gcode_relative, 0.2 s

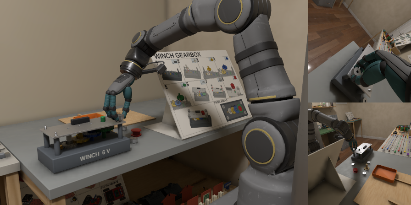R 448 92 102, 0 0 -100, -3 100 0, 14, tips 13 26 104, 20 54 106, 5 52 105. Base. Camera -160 508 290, 73 -65 -20, -67 -75 -1

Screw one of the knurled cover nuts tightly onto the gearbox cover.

G91 G1 X-0.7 Y0.1 Z-0.5 A0.0 B-0.1 C-5.9 S0.0
M100 (thumb) -1.0 -4.8 2.4
M100 (index) 0.4 2.4 0.8
M100 (middle) 0.2 2.4 0.9
